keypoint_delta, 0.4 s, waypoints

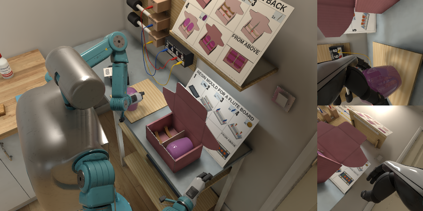R 207 1068 539, 53 64 55, 45 -77 46, 32, tips 15 23 124, 21 70 125, 4 70 125. L -127 1108 1043, -31 66 68, -91 1 -42, 81, tips 16 2 125, 22 -94 126, 4 -96 125. Base. Camera 1204, 1 74 67, 100 -2 0

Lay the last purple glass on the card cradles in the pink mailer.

R500500500497503498501496502t500500500i500500500m500500500 L525415548546563415497554436t500484501i499512501m500505500 B500500500
